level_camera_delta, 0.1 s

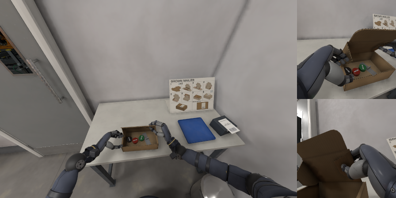R 16 543 376, -90 19 39, 11 -77 63, 0, tips 20 45 121, 20 61 126, 4 59 126, -13 57 122, -27 58 109. L -162 561 296, 70 67 24, 11 23 -97, 40, tips 15 -19 124, 21 -75 126, 4 -74 125, -13 -75 122, -28 -77 109. Base. Camera 1457, 0 64 77, 100 0 0

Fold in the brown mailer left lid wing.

R503517496507500500501t499521489i500483494m500489495r501494498l500500500 L495495497504500509501t500501500i501500500m500499500r500500500l500500500 B500500500
